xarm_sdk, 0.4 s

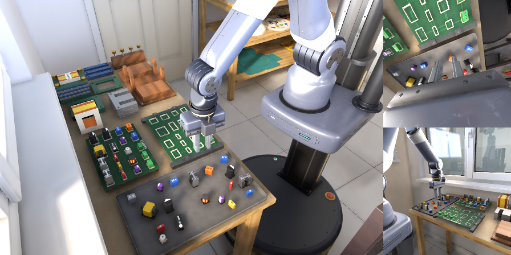R 455 -73 97, 0 -1 -100, -96 28 0, 25. Base. Camera 832 337 655, -48 -58 -66, -76 65 -2
arm.set_servo_cartesian([455.2, -73.0, 97.5, -179.9, -0.6, -106.5])
arm.set_gripper_position(190)
base.move(0.0, 0.0, 0.0)

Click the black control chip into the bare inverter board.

arm.set_servo_cartesian([563.8, -6.9, 88.7, -179.9, -0.1, -112.1])
base.move(0.0, -0.1, 0.0)
